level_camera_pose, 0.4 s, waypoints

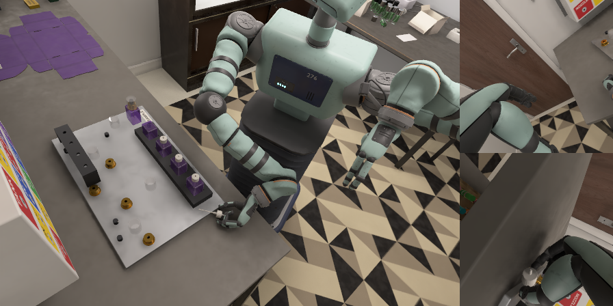R 80 770 393, -86 46 22, -16 17 -97, 17, tips 11 19 104, 13 60 106, 5 37 62. L 340 473 373, 0 100 0, 50 0 87, 81, tips 13 10 103, 18 -89 104, 3 -90 105. Base. Camera 784, 11 77 63, 99 -14 0
R520692348414546522484517403017t500500500i500500500m500500500 L585618343500600500550500587081t500500500i500500500m500500500 B500500500

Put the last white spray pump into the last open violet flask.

R520693348414546522484517403000t503505501i500494500m500500501
